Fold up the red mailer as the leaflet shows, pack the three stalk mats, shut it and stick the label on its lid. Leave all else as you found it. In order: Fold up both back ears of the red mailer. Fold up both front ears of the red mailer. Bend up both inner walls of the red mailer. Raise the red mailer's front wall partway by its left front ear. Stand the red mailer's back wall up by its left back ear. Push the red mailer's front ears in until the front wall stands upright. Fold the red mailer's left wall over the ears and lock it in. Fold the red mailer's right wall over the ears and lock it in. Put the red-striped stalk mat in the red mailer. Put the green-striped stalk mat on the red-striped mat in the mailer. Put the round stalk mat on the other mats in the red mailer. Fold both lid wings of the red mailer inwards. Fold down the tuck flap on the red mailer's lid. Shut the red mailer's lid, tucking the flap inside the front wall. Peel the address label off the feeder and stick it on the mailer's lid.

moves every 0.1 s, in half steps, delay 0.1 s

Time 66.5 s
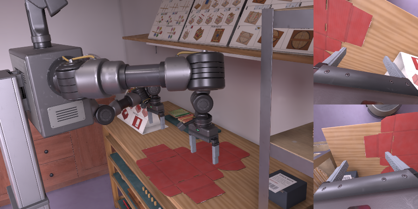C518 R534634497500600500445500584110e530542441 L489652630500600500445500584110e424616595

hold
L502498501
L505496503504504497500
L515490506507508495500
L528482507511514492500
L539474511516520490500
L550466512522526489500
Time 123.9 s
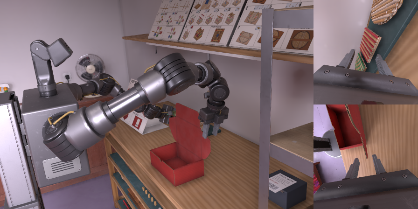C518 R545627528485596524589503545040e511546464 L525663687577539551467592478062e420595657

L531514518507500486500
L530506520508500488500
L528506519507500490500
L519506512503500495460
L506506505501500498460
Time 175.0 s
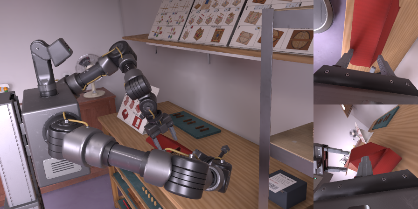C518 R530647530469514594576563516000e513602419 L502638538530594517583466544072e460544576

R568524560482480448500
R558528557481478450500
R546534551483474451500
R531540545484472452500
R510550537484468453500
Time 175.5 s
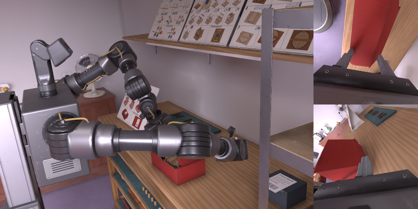C518 R547653544464544582593526526000e520593449 L502638538530594517583466544072e460544576

R488558528484466456500
R478550516487472464500e496488547 Le500500500
R486528506492484480500
hold
L500500500
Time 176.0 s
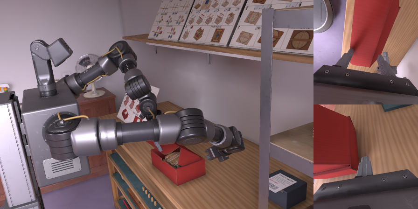C518 R546665551463564567588500548000e519590465 L502638538530594517583466544072e460544576

hold
R496502500
R475512505502502501500 L501502503
R453524512e501510480 L503504504
R454524510e502512483 L502506505500498500500
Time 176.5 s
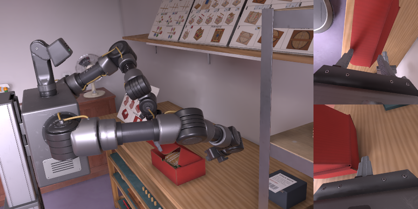C518 R544666551464564567588500548000e520589465 L502638538530594517583466544072e460544576

R470512502e501506485 L502508505
R487504498 L502522505
L505538503
L511542505e511526497
L516534508498500499497e509520500
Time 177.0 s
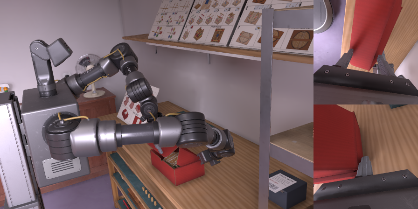C518 R537669552464564568588500547000e520591462 L502643539530594517583466545072e462547576

L521520511
L524508515
L524506515501500498493
L520508513500500500492
L518514509
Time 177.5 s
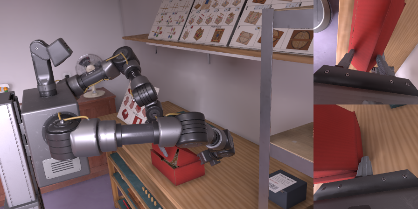C518 R537669552464564568588500547000e520591462 L507648542530594516582466545064e463551577

L513516509
L507522504
L500528500501500498510
L493528496497500505500
L489522495492500516513
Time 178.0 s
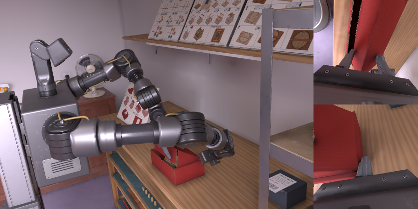C518 R537669552464564568588500547000e520591462 L510652543530594516583466545063e465554578

L489516495490498520500
L488514494490500520500
L486516493487500520500
L488514494486500522500
L491514495488500523500
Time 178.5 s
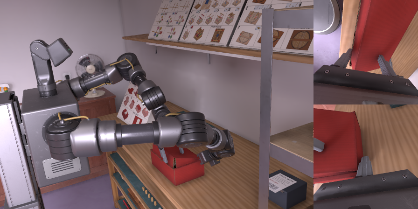C518 R537669552464564568588500547000e520591462 L507656542516598509586482547077e466558581

L493514496488500523500
L493514496488500523500
L495514497486500522500
L496512498488500519500
L498512499492500516500
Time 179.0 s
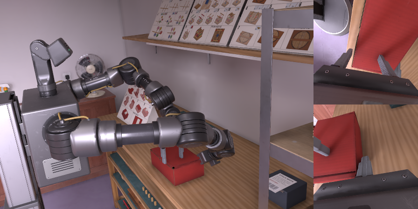C518 R537669552464564568588500547000e520591462 L506659541497600498588504548076e467564583

hold
L496508498497500505500
hold
hold
hold
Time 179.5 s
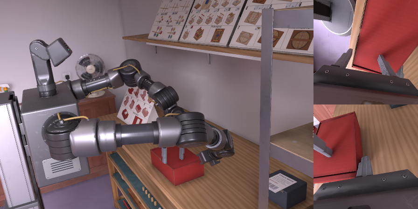C518 R537669552464564568588500547000e520591462 L506659541491599495587511548076e468566582

hold
hold
R504502502
hold
hold
R501500498
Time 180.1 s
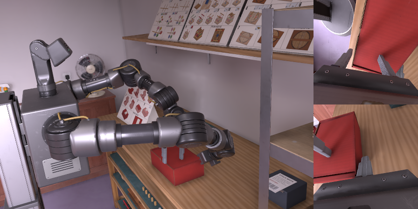C518 R537669552464564568588500547000e520591462 L506660541491599495587510548076e468566582

hold
R513490493 L498496499498500504468
R533468479 L498468499e493472496
R549458467503504495530 L499450515497500501500
R547468461509514482500 L500456545496502495500
